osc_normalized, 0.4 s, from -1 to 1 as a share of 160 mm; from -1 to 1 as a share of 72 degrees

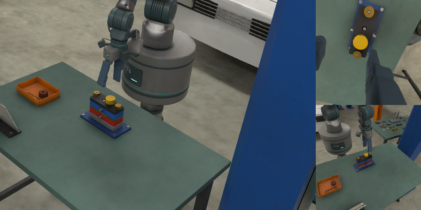R 431 236 219, 0 0 -100, -98 -20 0, 70. Base. Camera 1369 1477 1170, -57 -60 -56, -77 62 12

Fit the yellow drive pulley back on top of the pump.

done
